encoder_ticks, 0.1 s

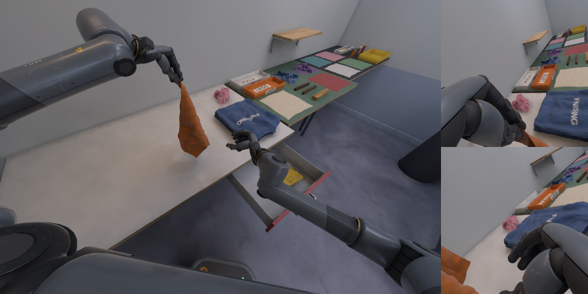R joints 24 44 -57 115 -17 -36 141, 558 27 990, 30 86 -41, 95 -33 0, 41, tips 17 18 123, 26 75 124, 6 76 124, -15 75 121. L joints 51 90 -35 120 77 -49 52, 618 233 1206, 22 -32 -92, -96 7 -25, 0, tips 14 -43 123, 24 -50 125, 6 -53 125, -13 -48 121. Torso joints 684. Base. Head 9 49. Camera 128 12 1437, 65 10 -75, 15 -99 0
2322,2550,1402,3358,1860,1637,3650,41,17,18,123,26,75,124,6,76,124,-15,75,121,2627,3067,1652,3409,2923,1486,2640,0,14,-43,123,24,-50,125,6,-53,125,-13,-48,121,684,0,0,2048,2146,2601

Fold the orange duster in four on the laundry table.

2322,2550,1402,3358,1860,1638,3650,41,17,18,123,26,76,125,6,76,125,-15,75,121,2642,3058,1639,3418,2870,1453,2681,0,23,-80,102,22,-26,113,6,-40,118,-13,-48,121,684,0,0,2048,2146,2601
